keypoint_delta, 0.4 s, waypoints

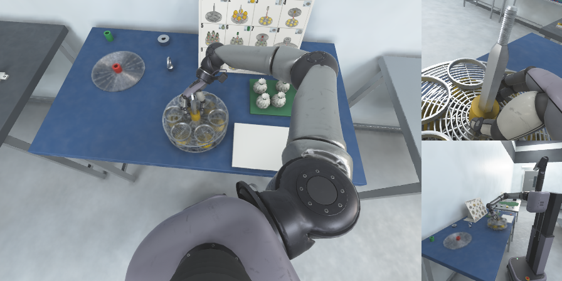R -55 551 337, 11 80 -58, -98 -1 -20, 25, tips 13 21 104, 20 59 105, 4 58 105, -8 37 47. Base. Head -24 67. Camera 645, 0 92 39, 100 0 0

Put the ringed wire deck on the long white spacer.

R500503501506499500497499499t500497500i500503500m500503500r500500500 B500500500
